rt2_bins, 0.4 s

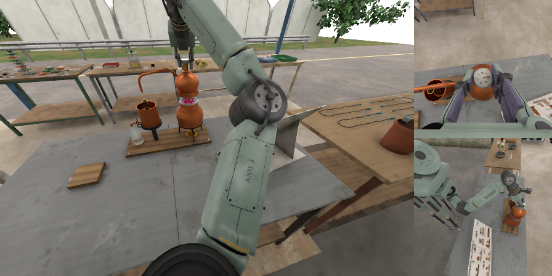R 884 -101 1197, 58 -8 -81, -15 -99 -1, 34. Base. Head -15 40. Camera 238 -22 1325, 74 -20 -64, -26 -97 0

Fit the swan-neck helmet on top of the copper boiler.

0 128 128 120 128 128 128 255 128 128 128 128 128
